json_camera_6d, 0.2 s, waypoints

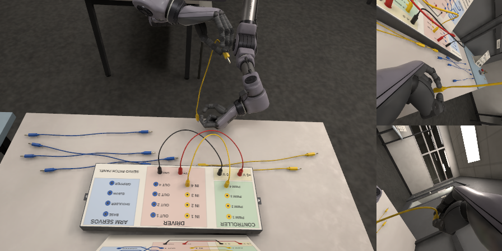R 92 -204 676, 49 84 25, 86 -42 -29, 4, tips 15 35 124, 21 56 126, 5 53 125, -11 48 122, -29 50 109. L 48 -44 998, -92 -23 32, 28 -95 14, 4, tips 15 -32 108, 22 -57 110, 5 -45 63, -12 -43 56, -28 -40 50. Base. Camera 839, 4 -61 -79
{"right": {"position": [0.092, -0.204, 0.676], "rotation": [0.138, -0.352, 0.926, 0.862, -0.418, -0.288], "gripper": 0.004, "thumb": [0.015, 0.035, 0.124], "index": [0.021, 0.056, 0.126], "middle": [0.005, 0.053, 0.125], "ring": [-0.011, 0.048, 0.122], "little": [-0.029, 0.050, 0.109]}, "left": {"position": [0.048, -0.044, 0.998], "rotation": [-0.269, -0.218, -0.938, 0.283, -0.949, 0.139], "gripper": 0.004, "thumb": [0.015, -0.032, 0.108], "index": [0.022, -0.057, 0.110], "middle": [0.005, -0.045, 0.063], "ring": [-0.012, -0.043, 0.056], "little": [-0.028, -0.040, 0.050]}, "base": [0.000, 0.000, 0.000]}

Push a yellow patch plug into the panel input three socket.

{"right": {"position": [0.092, -0.204, 0.676], "rotation": [0.138, -0.353, 0.926, 0.862, -0.418, -0.288], "gripper": 0.000, "thumb": [0.018, 0.051, 0.119], "index": [0.020, 0.041, 0.120], "middle": [0.005, 0.049, 0.123], "ring": [-0.011, 0.048, 0.122], "little": [-0.029, 0.050, 0.109]}, "left": {"position": [0.048, -0.044, 0.998], "rotation": [-0.270, -0.218, -0.938, 0.283, -0.949, 0.139], "gripper": 0.010, "thumb": [0.015, -0.028, 0.108], "index": [0.023, -0.064, 0.110], "middle": [0.005, -0.044, 0.070], "ring": [-0.012, -0.041, 0.062], "little": [-0.027, -0.038, 0.055]}, "base": [0.000, 0.000, 0.000]}
